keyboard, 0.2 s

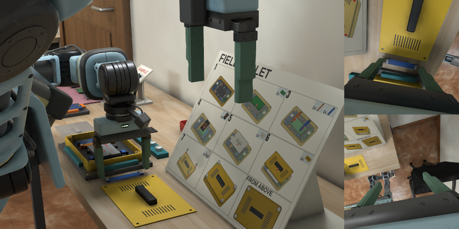R 52 182 696, -1 100 -1, 42 -1 -91, 110. L -126 499 1175, 0 100 0, -90 0 -43, 96. Base. Camera 1283, -1 31 95, 100 3 0

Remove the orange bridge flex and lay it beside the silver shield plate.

L> a4 r27 w9
